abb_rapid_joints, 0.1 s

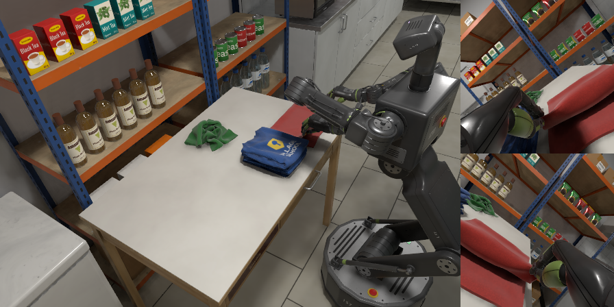R joints 47 64 -80 137 -18 -63 88, 453 -179 892, 59 10 -80, 79 14 59, 0, tips 12 48 122, 21 44 124, 1 53 128, -13 47 122, -28 49 109. L joints 101 0 -135 132 29 -115 152, 412 58 893, 60 10 -80, -78 -13 -61, 0, tips 15 -38 124, 21 -54 127, 6 -52 126, -13 -47 121, -28 -49 110. Torso joints 375. Base. Camera -316 1153 1872, 58 -50 -64, -71 -70 -10
T_ROB_R: MoveAbsJ [47.0,64.4,-79.6,137.1,-17.8,-62.6,88.0], vmax, fine, tool0;
T_ROB_R: g_MoveTo 0.0;
T_ROB_R: Set_thumb [12.1,48.4,122.0];
T_ROB_R: Set_index [21.4,44.3,123.6];
T_ROB_R: Set_middle [0.5,52.8,127.8];
T_ROB_R: Set_ring [-12.7,46.6,121.9];
T_ROB_R: Set_little [-27.8,48.9,109.1];
T_ROB_L: MoveAbsJ [101.4,-0.1,-135.2,131.6,28.7,-115.4,152.0], vmax, fine, tool0;
T_ROB_L: g_MoveTo 0.0;
T_ROB_L: Set_thumb [14.8,-38.1,124.1];
T_ROB_L: Set_index [21.1,-53.9,126.7];
T_ROB_L: Set_middle [5.9,-51.6,126.1];
T_ROB_L: Set_ring [-12.9,-47.3,121.2];
T_ROB_L: Set_little [-27.6,-48.9,109.7];
Set_torso [375.3];
Set_base [0.0,0.0,0.0];

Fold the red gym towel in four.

T_ROB_R: MoveAbsJ [43.2,64.3,-80.6,136.2,-26.2,-62.4,91.7], vmax, fine, tool0;
T_ROB_R: Set_thumb [19.6,76.1,106.2];
T_ROB_R: Set_index [18.8,27.8,114.2];
T_ROB_R: Set_middle [5.1,37.9,119.6];
T_ROB_R: Set_ring [-12.7,46.5,121.9];
T_ROB_R: Set_little [-27.8,48.7,109.0];
T_ROB_L: MoveAbsJ [102.5,-7.8,-140.7,130.2,33.7,-115.4,161.7], vmax, fine, tool0;
T_ROB_L: Set_thumb [19.9,-73.3,106.0];
T_ROB_L: Set_index [18.5,-29.5,115.3];
T_ROB_L: Set_middle [5.1,-40.1,119.9];
T_ROB_L: Set_ring [-12.9,-47.2,121.1];
Set_base [0.2,0.1,0.0];
